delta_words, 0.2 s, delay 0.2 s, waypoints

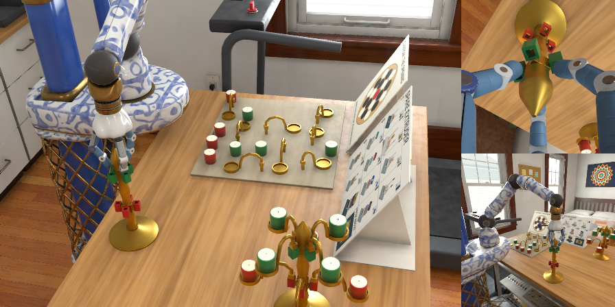R -323 812 1125, -3 100 -1, 100 3 -5, 37, tips 0 -27 146, 23 13 147, -23 13 147. Base. Camera 1050, -4 58 81, 100 6 0

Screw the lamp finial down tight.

R left 1 up 1 tipaway 1 ccw 50 tipleft 1 close 5t500503500i496498500m503498500 B500500500
